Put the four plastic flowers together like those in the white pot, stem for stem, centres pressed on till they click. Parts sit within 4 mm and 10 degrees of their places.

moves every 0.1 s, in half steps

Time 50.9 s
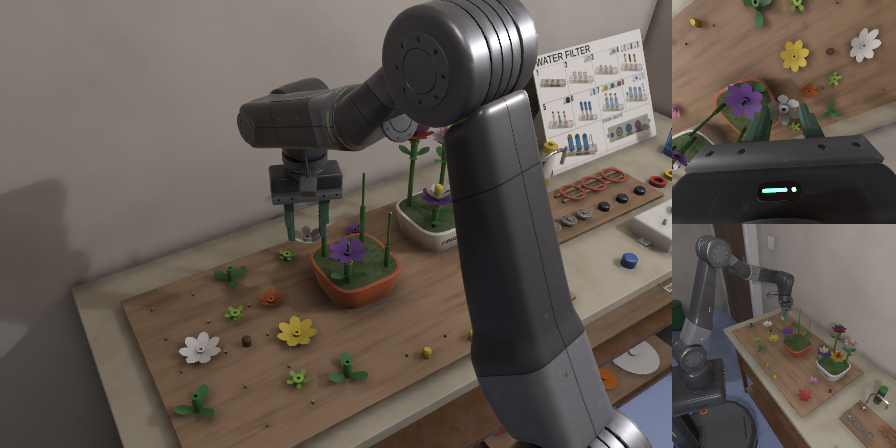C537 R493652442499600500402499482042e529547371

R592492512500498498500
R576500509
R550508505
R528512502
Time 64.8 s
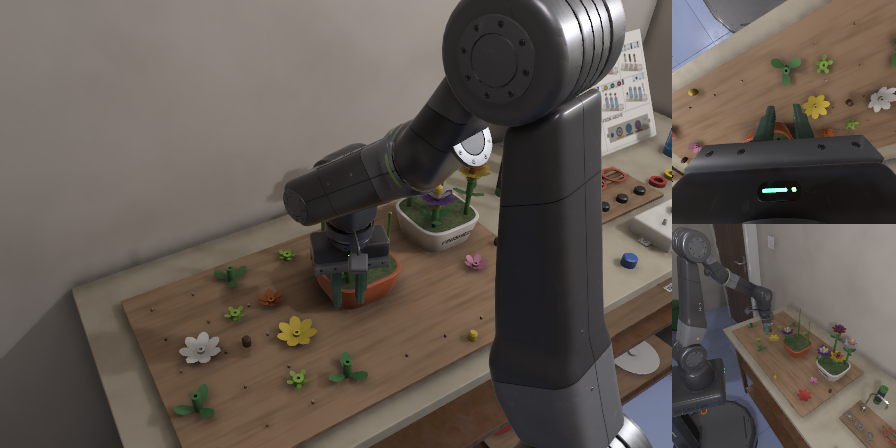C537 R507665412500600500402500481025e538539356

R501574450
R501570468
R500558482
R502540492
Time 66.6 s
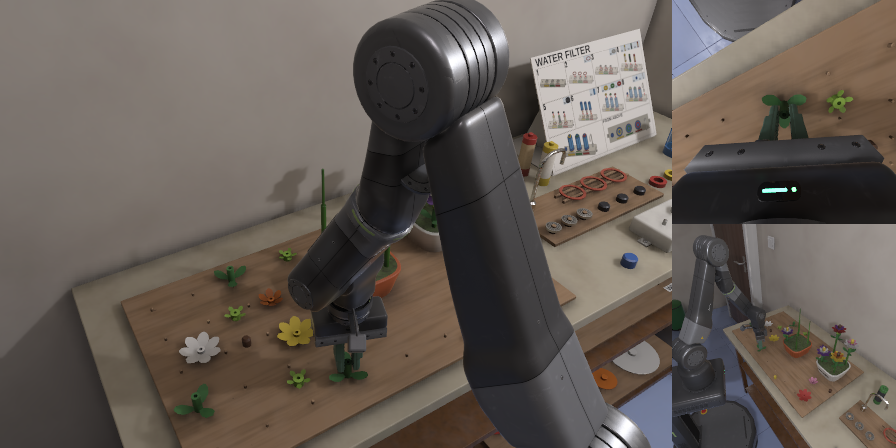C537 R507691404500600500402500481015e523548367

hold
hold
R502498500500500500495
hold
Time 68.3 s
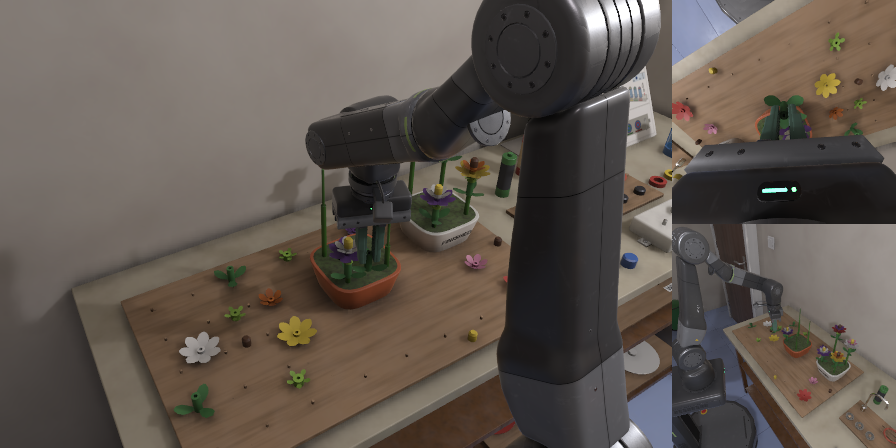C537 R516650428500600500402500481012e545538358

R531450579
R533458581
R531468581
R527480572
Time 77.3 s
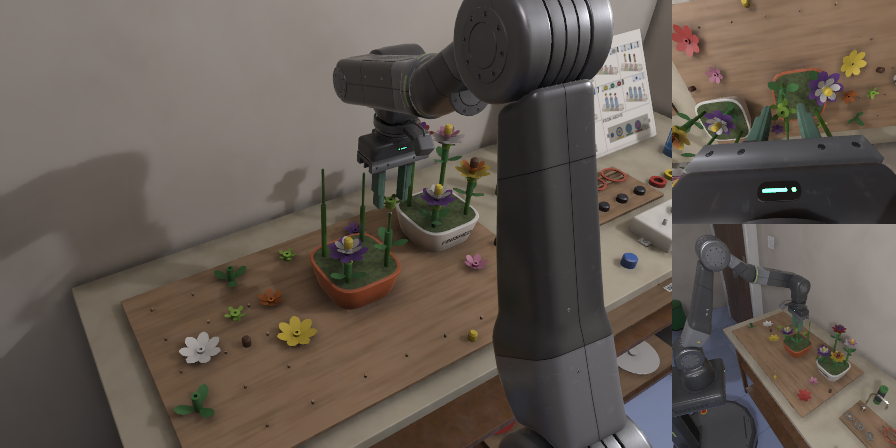C537 R526644455500600499412499453037e544544374

R502502500502500500500
hold
hold
hold
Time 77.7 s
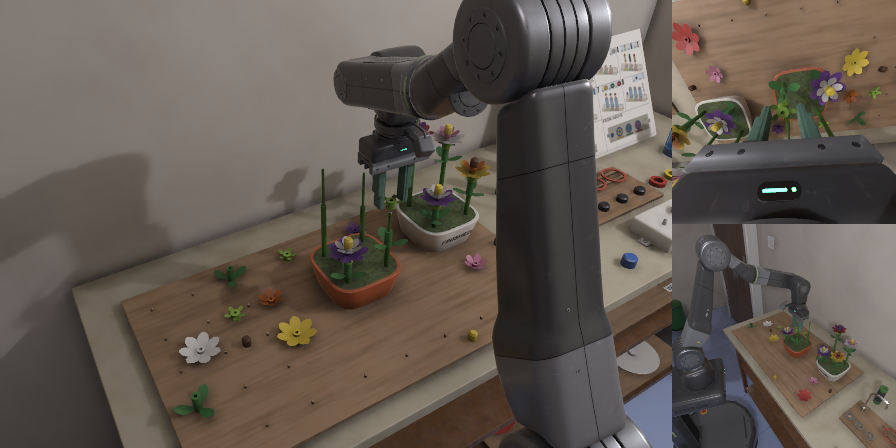C537 R526645455500600500412500453037e544544374

R500504496
R500510496
R500510498
R502510498
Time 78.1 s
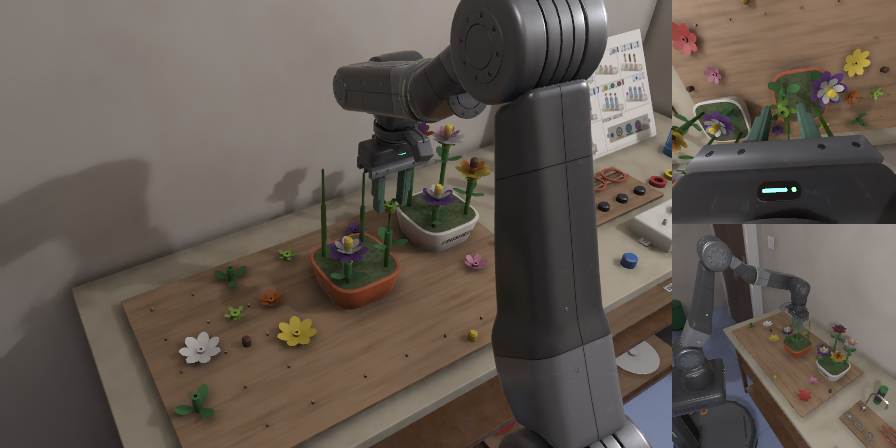C537 R526647455500600500412500453037e544545375

R502512498
R500514498
R500520498
R502528498
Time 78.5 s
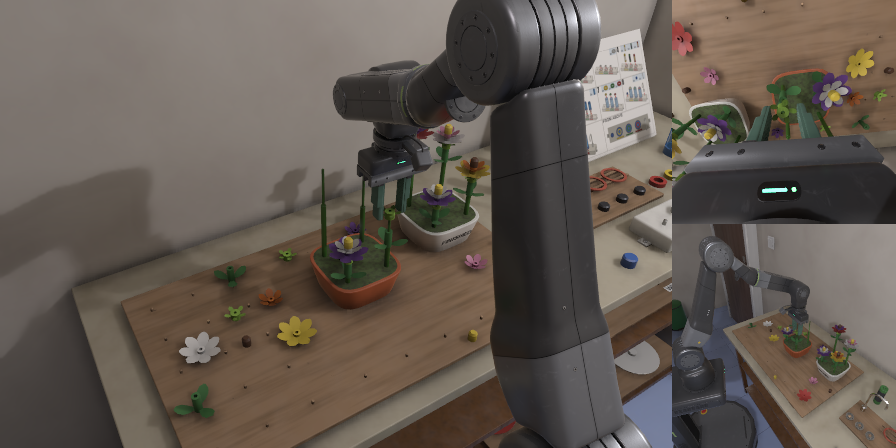C537 R526651455500600500412500453037e543545376

R502532498
R502530498
R500522498
R500512498500500500510
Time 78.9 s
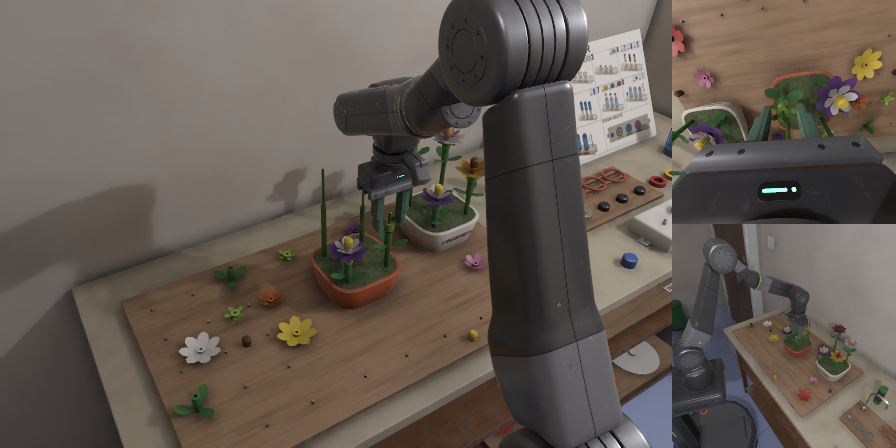C537 R526657455500600500412500453037e542547379

R500504498
R502500498
hold
hold
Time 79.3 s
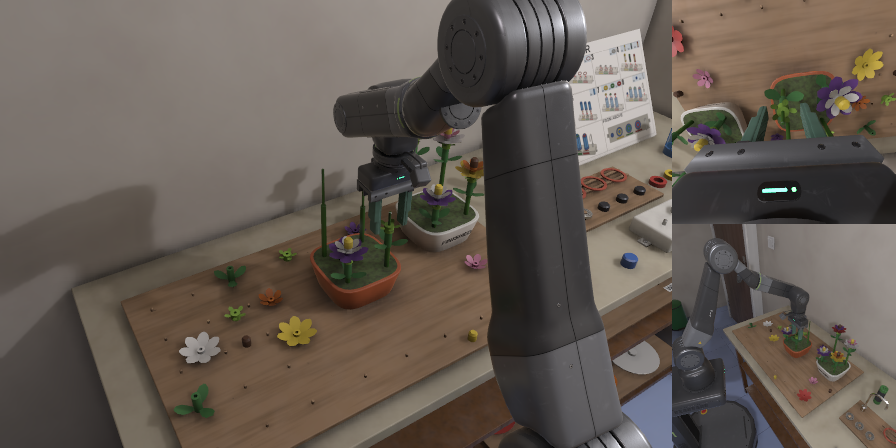C537 R526658455500600500412500453047e542547379

hold
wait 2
R500488494500500500535
R498478486
R491480464500502500500
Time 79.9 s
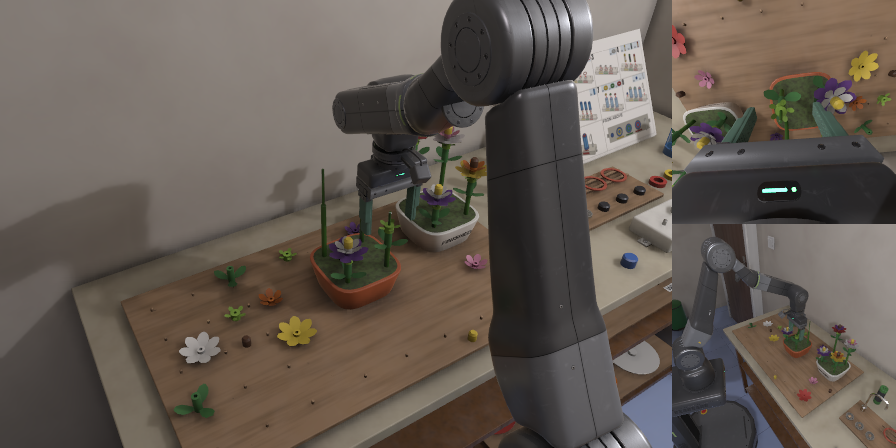C537 R525655453500600500412500453082e542546378

R483490444498504500500
R471500428498504498500
R461512421500504498500
R451526421500506500500
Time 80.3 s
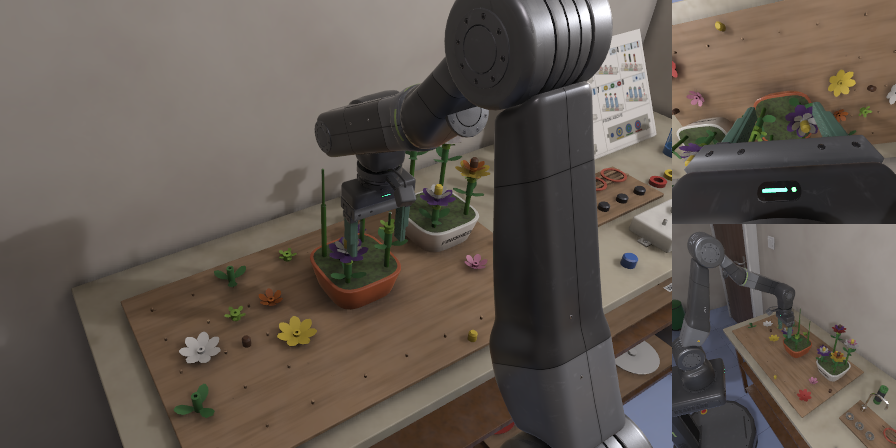C537 R518656437501600499410501456082e541542368

R445536429498506500500
R439542441498504500500
R431548451500504502500
R427554465502504502500
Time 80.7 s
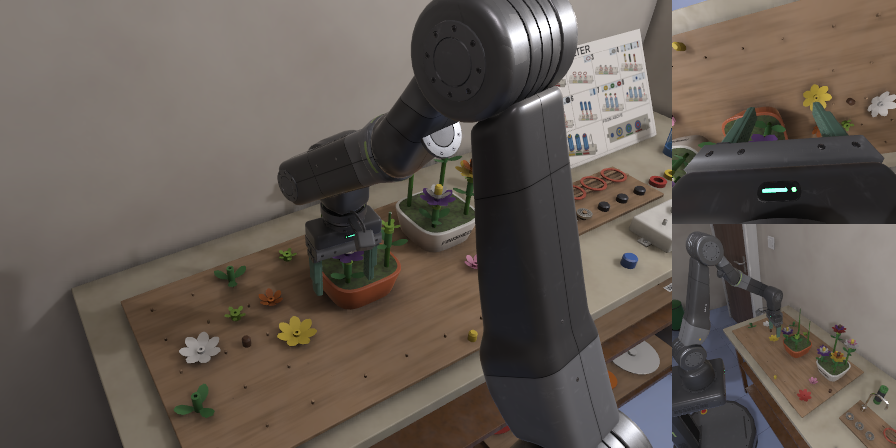C537 R504667425501600499408501460082e534543365

R426558477
R428562489
R436566499502500502500
R452562507
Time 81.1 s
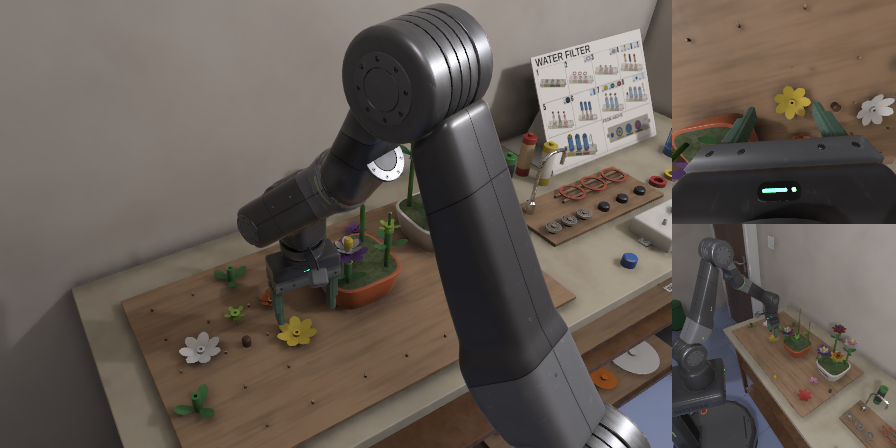C537 R488681423501600500408501460082e520551371

R468552509500500502500
R484536506
R494522502
R500510500
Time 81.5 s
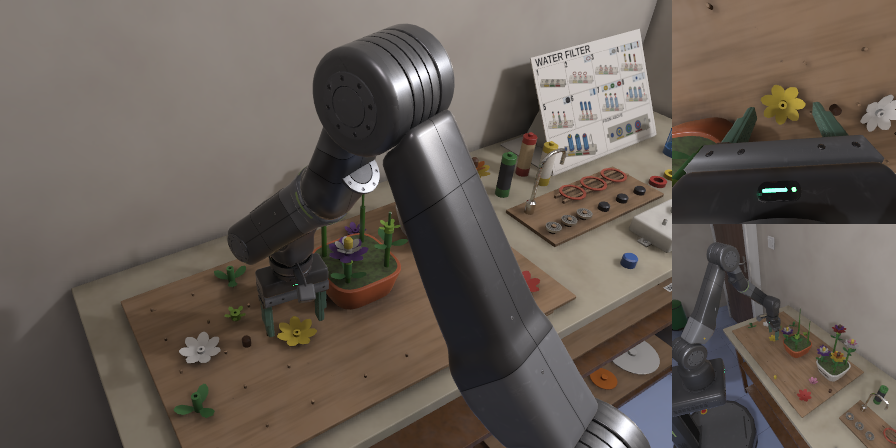C537 R485689425500600500408500460082e514557376

hold
hold
hold
hold
R502506500
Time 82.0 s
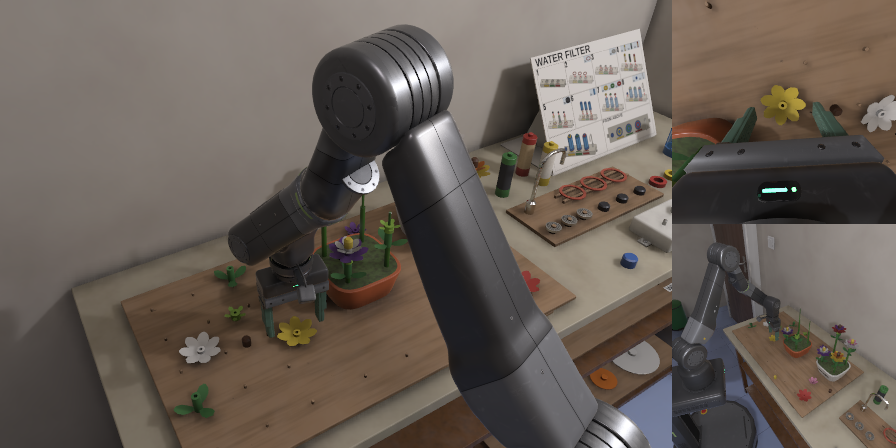C537 R485689425500600500408500460082e513557376

R504514500500498500500
R502518500
R502516500500500500489
R502510498
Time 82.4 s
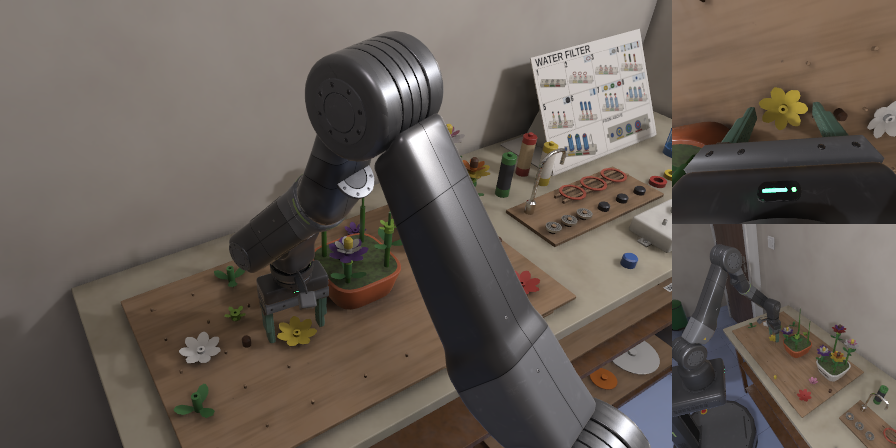C537 R485693425500600500409500459082e512559378

R502506498
hold
hold
hold
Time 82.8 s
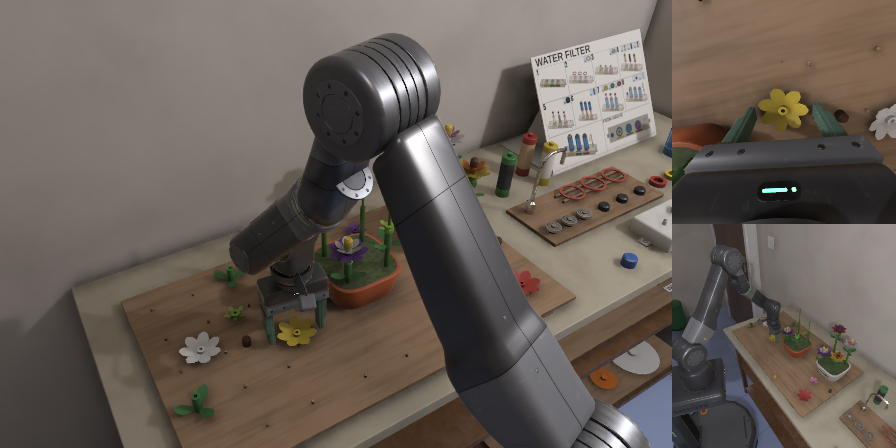C537 R485694425500600500409500460073e511560378

hold
R502498498500500502496
hold
hold
hold
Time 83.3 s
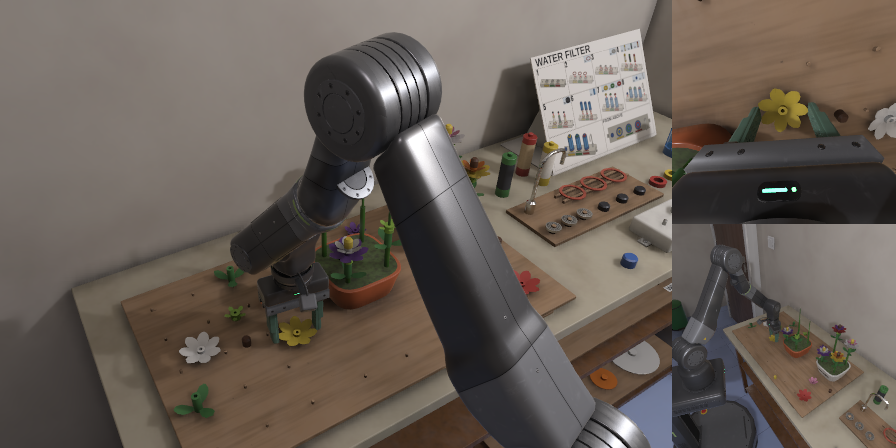C537 R485694425500600500409500460068e511559378

R504468500
R506436498
R512414496
R518406498500498500500
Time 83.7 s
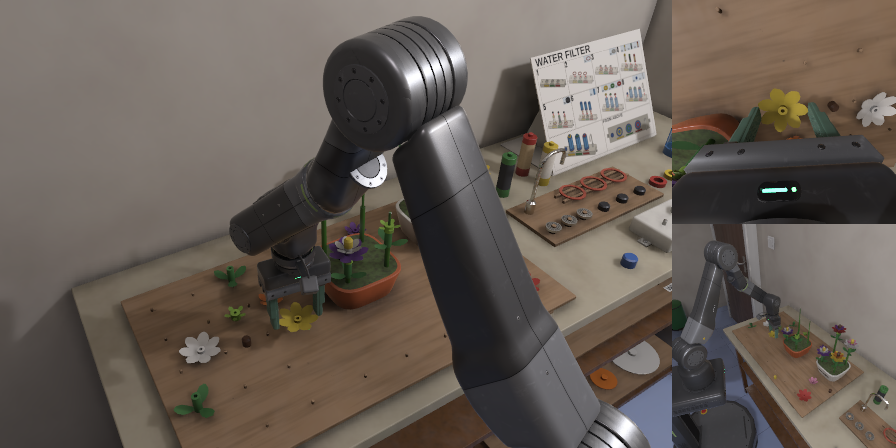C537 R485685425500600500409500460068e517553373

R526402502
R532402503500498500500
R540408511500498498500
R548414523500498498500
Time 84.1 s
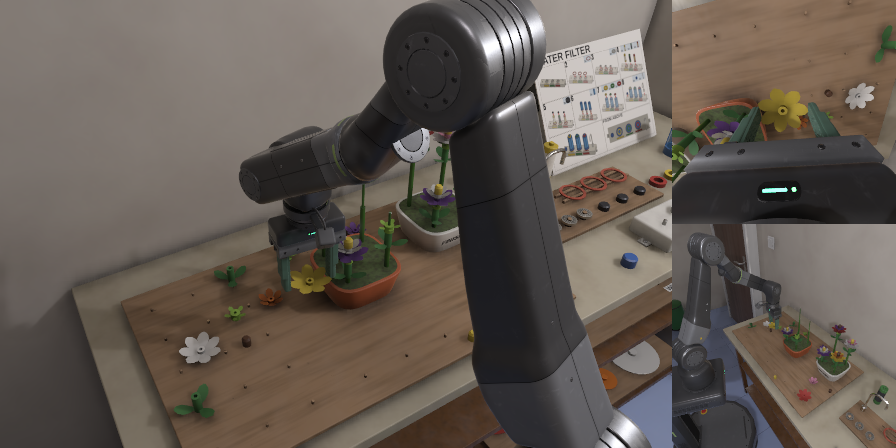C537 R492661426500600500409500458068e530544364

R557426535500496500500
R563438545
R569454555500498500500
R573466561500496498500
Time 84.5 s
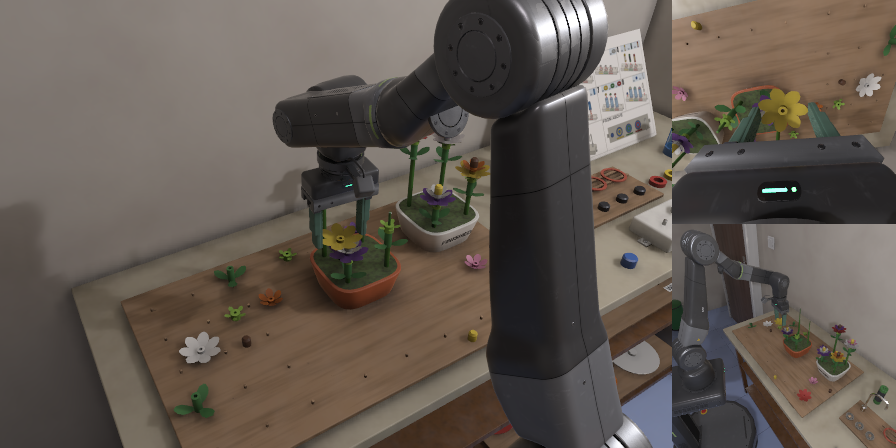C537 R506647436499600500410499456068e539541363

R573478565500496498500
R571488565500496500500
R563496557
R551500545
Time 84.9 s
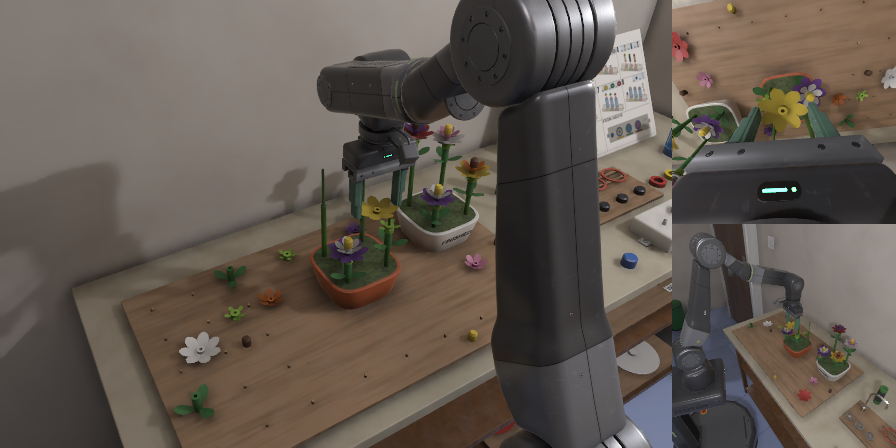C537 R521644450499600500411499454068e543543371

R534502529
R520502518502498498500
hold
R502500500
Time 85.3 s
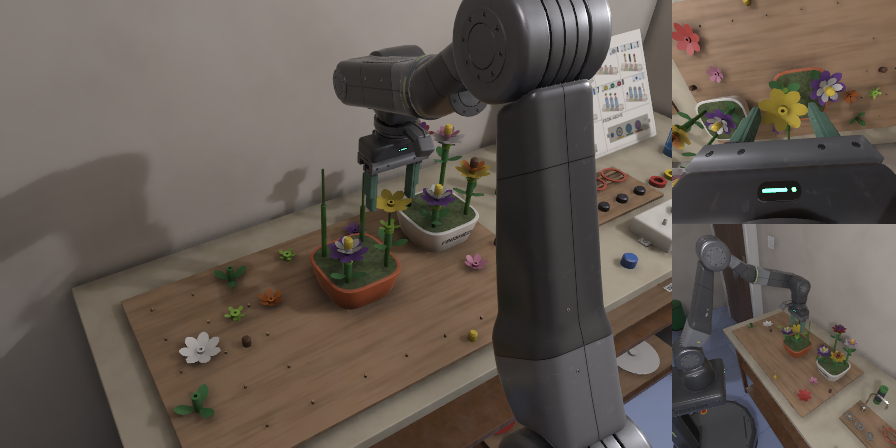C537 R526644455500600500412500453068e544544374

hold
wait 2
R500504498
R500510496
R500512496
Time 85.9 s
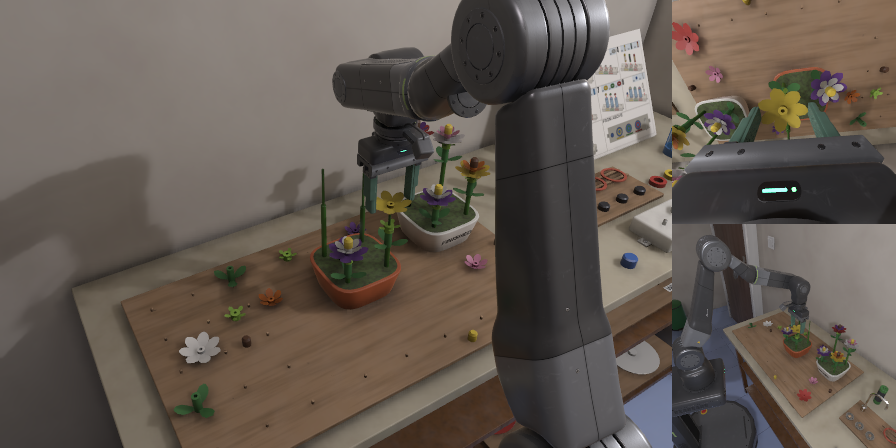C537 R526646455500600500412500453068e544544375

R500510498
R502510498
R502514498
R500520498
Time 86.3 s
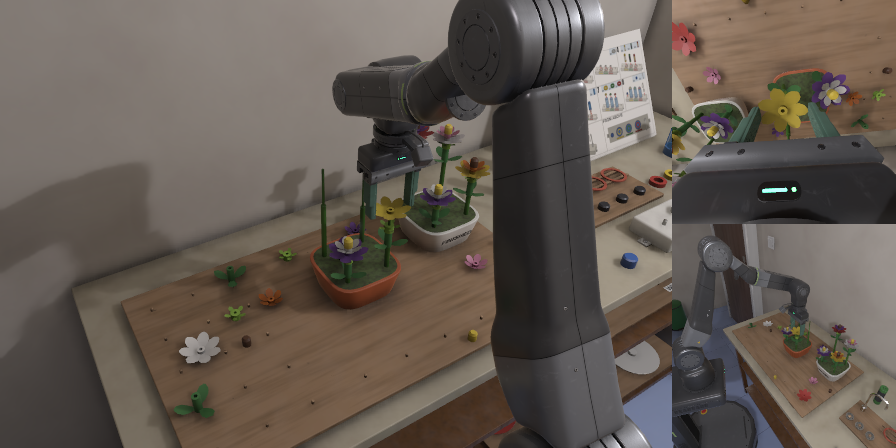C537 R526649455500600500412500453068e543545376

R500524498
R502522498
R502516498500500502510
R502508498
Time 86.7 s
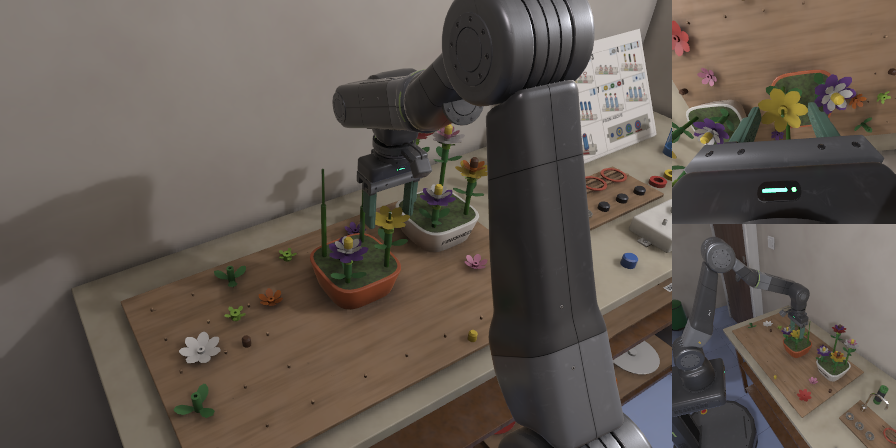C537 R526654455500600500412500453068e542546378

hold
hold
R500498498
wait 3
R496482498500500500477
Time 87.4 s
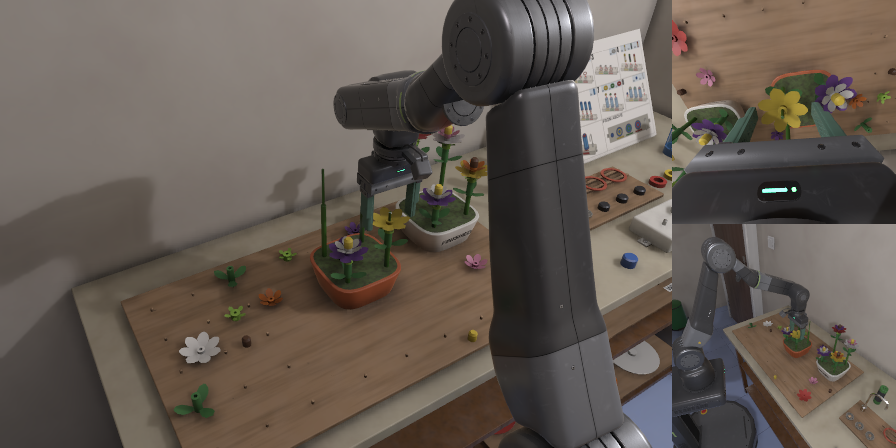C537 R526654455500600500412500453078e542546378

R486468496500502500500
R464464491502504500500
R440470485502504500500
R416484481502506502500
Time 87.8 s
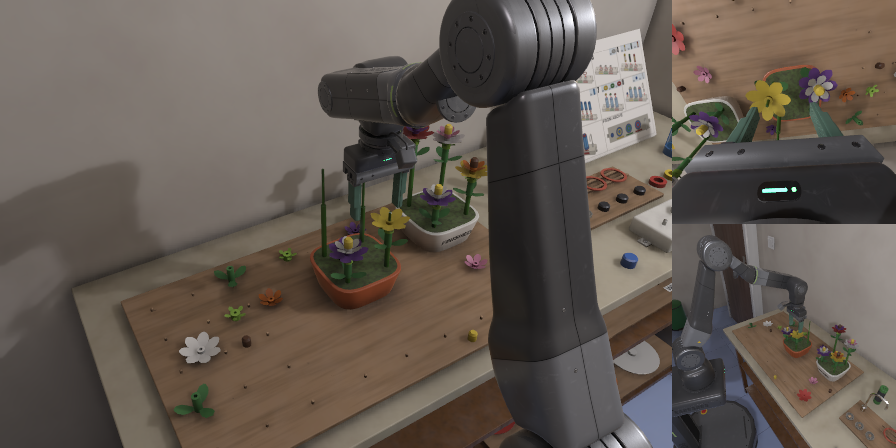C537 R518647453500600501411500455062e541545374

R404500480504508502500
R402516478504508502500
R404528480502508502500
R410544485500510502500
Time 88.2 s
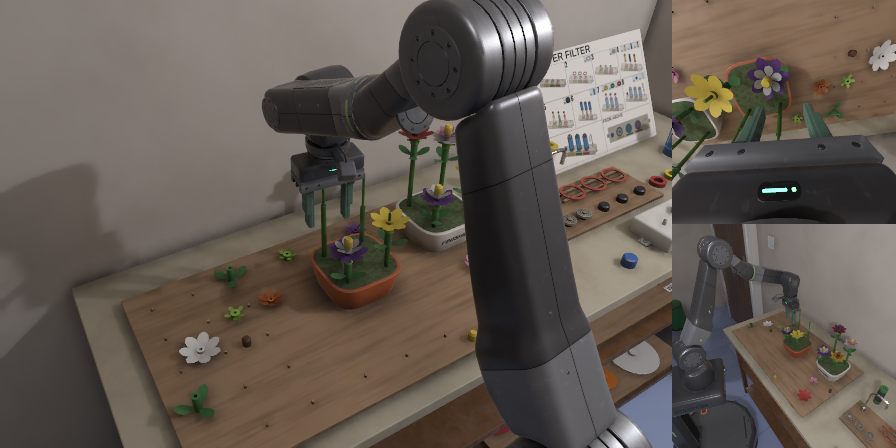C537 R496650449499600503408500460055e531547373

R418558487500510502500
R430572489500510500500
R440580491498512500500
R452588493496512500500
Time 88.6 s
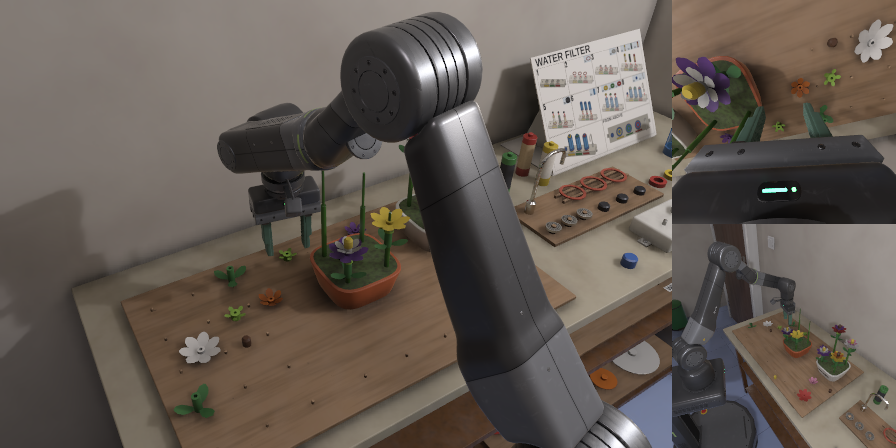C537 R479666447500600502405501469055e518556379

R462590493496510500500
R472580492498506500500
R482566494500504502500
R490546496500504502500
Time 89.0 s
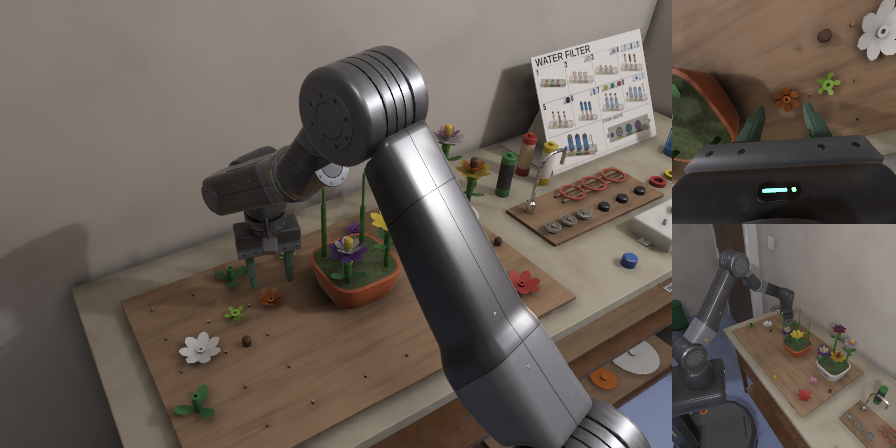C537 R472684446500600500403500474055e509566385

R496528498
hold
R502500498
hold
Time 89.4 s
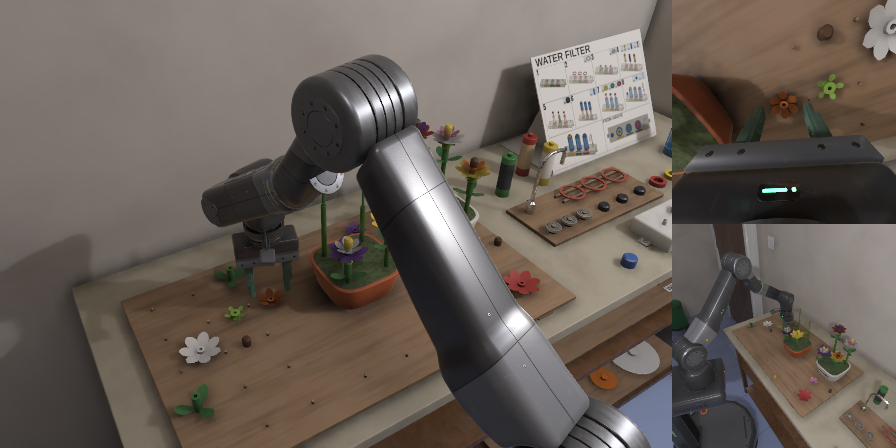C537 R472688446500600500403500475055e507568386

hold
hold
R502506498500502500500
R504516498
R502520500
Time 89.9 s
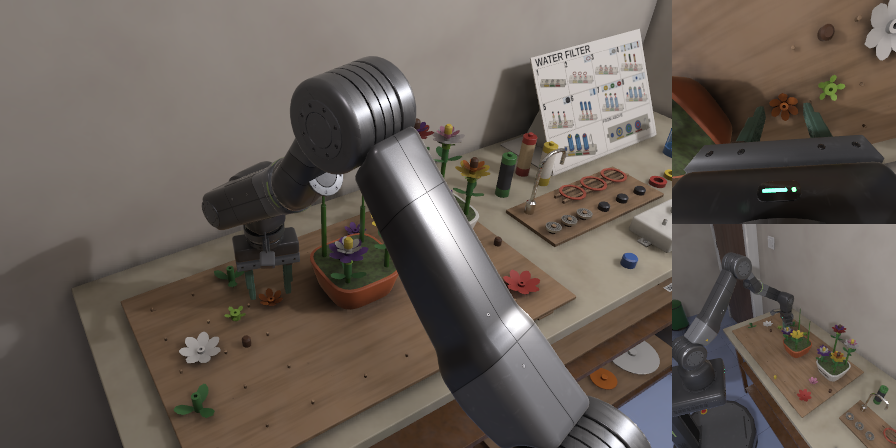C537 R472690446500600500403500476055e507569387

R502518500500500500489
R502512498
R502506498
hold
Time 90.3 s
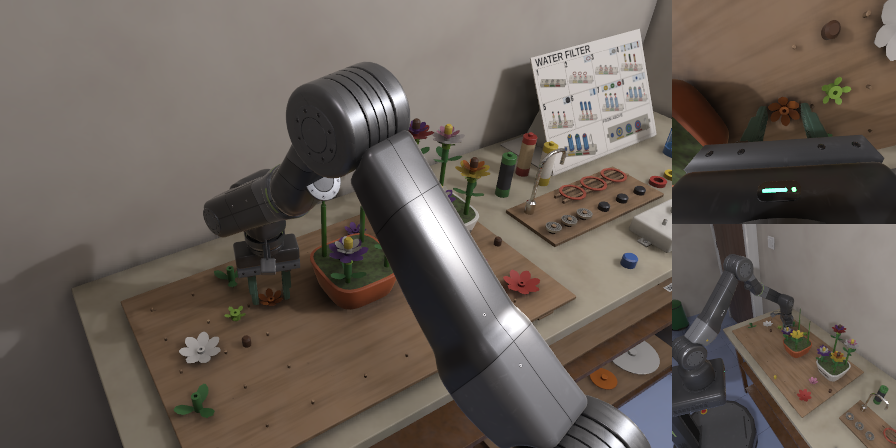C537 R472694446500600500403500476044e506571388

hold
R502498498500500500496
hold
hold
hold
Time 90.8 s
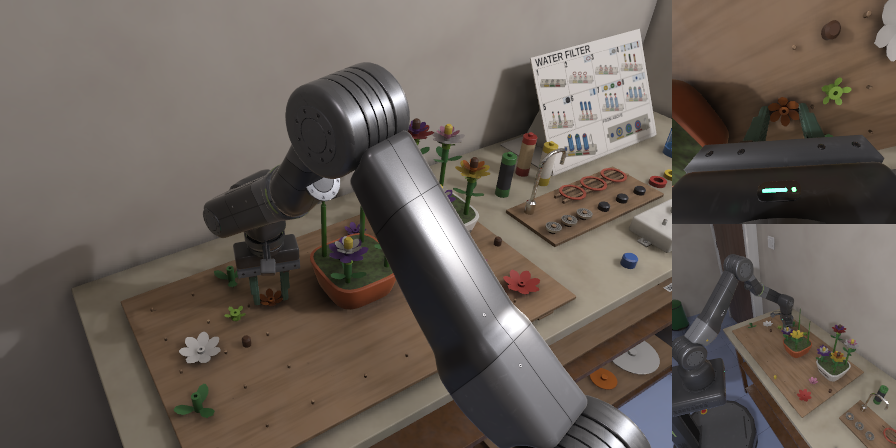C537 R472694446500600500403500476043e506571388

R506468500
R510438500
R522418498
R534412495500498500500
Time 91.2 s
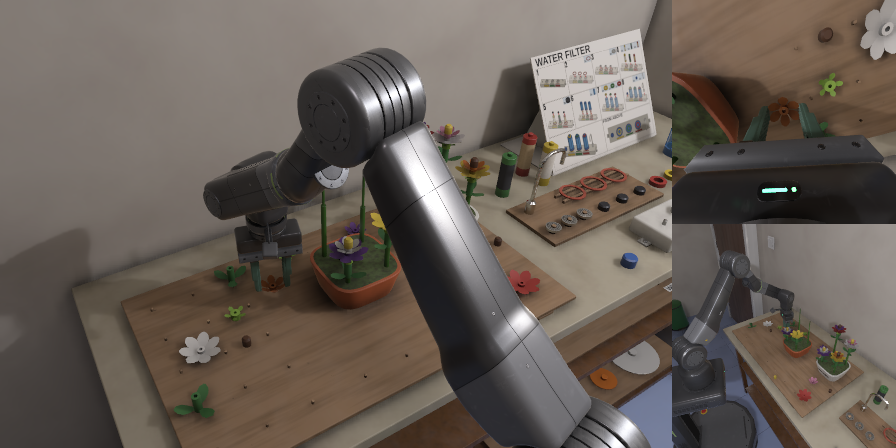C537 R474683446500600500403500476043e510564384

R544408497500496500500
R550410499500496500500
R554414499500496500500
R560420501500496500500
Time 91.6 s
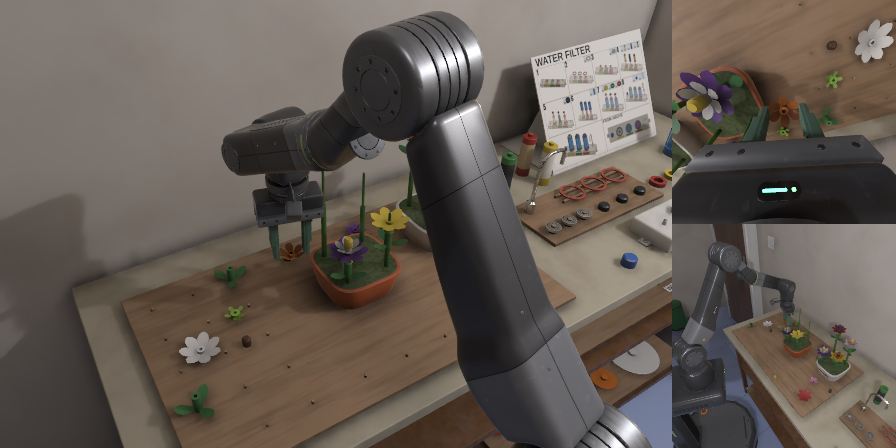C537 R484663446500600500404500473043e522553378

R568426505500496500500
R576434511500496500500
R582446517500496500500
R588458521500496498500
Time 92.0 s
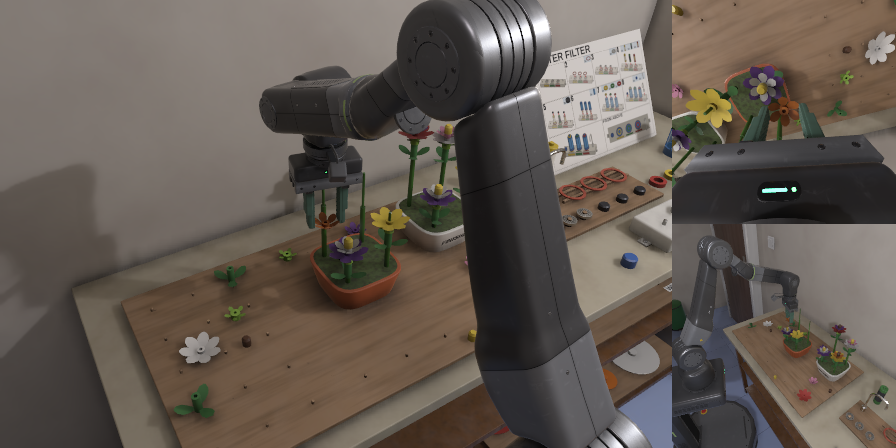C537 R500649448499600500405499470043e533546373

R592472522500496498500
R592482522
R580490521500498500500
R564496515500498500500
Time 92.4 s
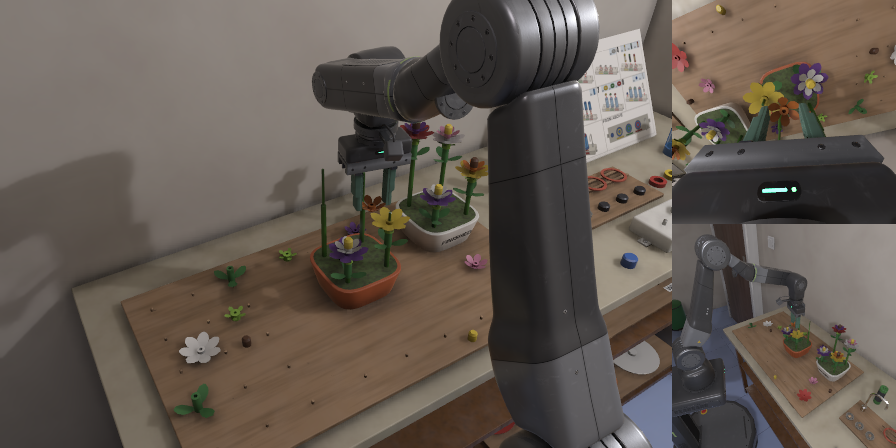C537 R520644453500600500405500468043e542544373

R544500509
R528500506
hold
R504500498
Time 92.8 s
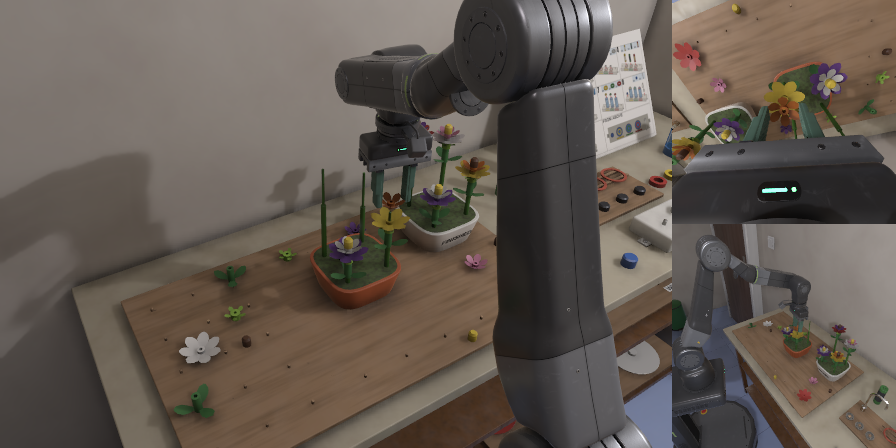C537 R527644455500600500406500467043e544544374

hold
hold
hold
R500504498
R500510496
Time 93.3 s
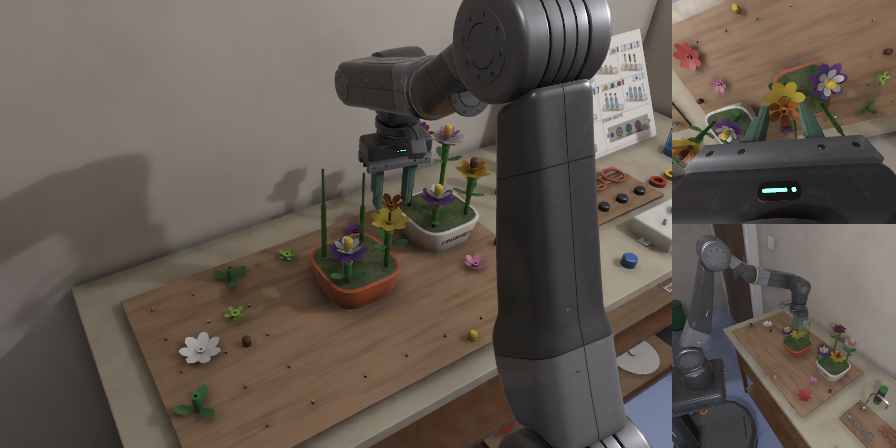C537 R526645455500600500406500467043e544544374

R502512496
R502510496
R500510498
R500512498
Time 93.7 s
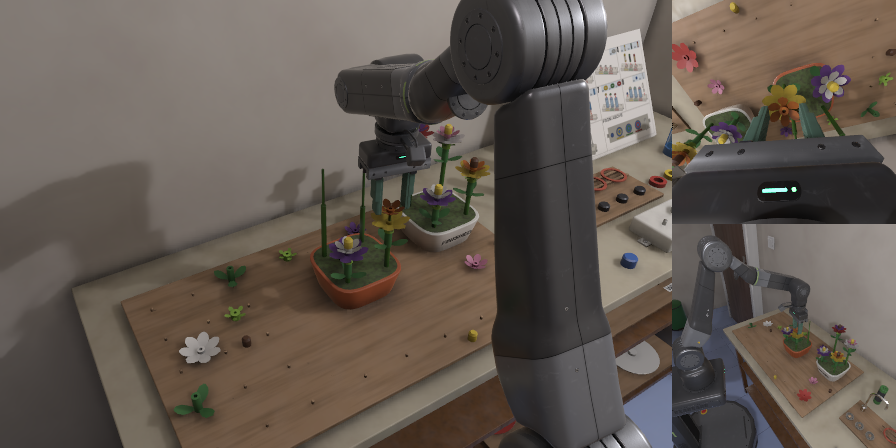C537 R526648455500600500406500467043e544545375

R502514498
R502514498
R502512498
R502508498500498500510
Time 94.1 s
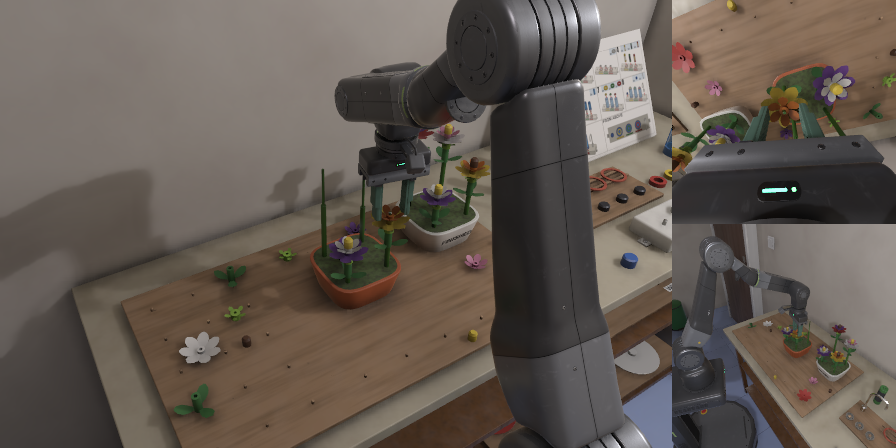C537 R527651455500600500406500467042e543546377

hold
hold
hold
R500500498
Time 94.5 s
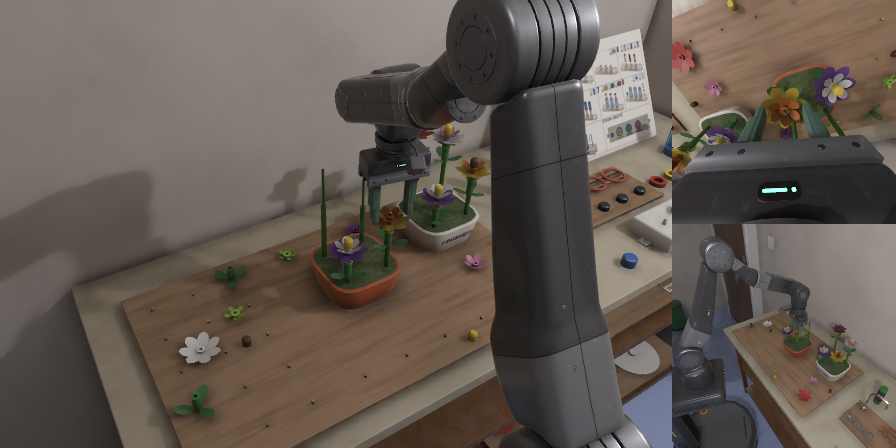C537 R527652455500600500406500466053e543546377

hold
hold
hold
R506486500500500500476
R512474502
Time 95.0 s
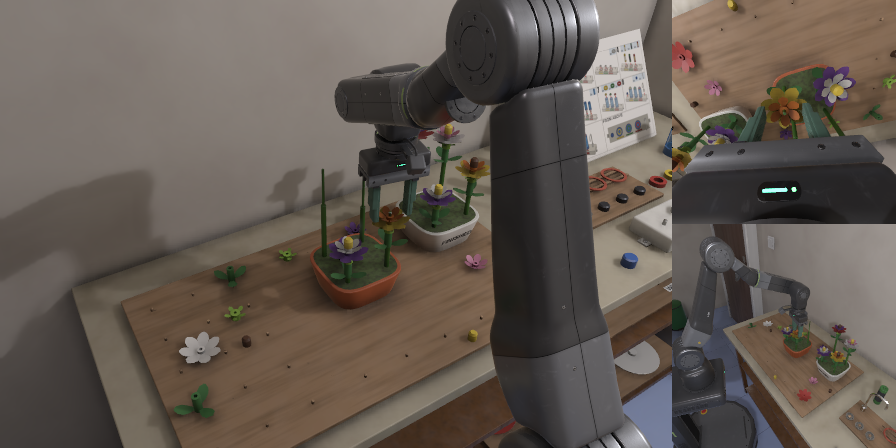C537 R527651455500600500406500466053e543545377

R534476511504494502500
R558484521506490502500
R578494529506486502500
R591504535508482502500
